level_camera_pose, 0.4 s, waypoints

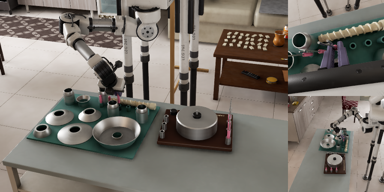R -150 925 1523, 18 82 54, 95 0 -32, 9. Base. Camera 1024, -2 53 85, 100 4 0
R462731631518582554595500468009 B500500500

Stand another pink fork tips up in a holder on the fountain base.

R471717619517582555596499471000
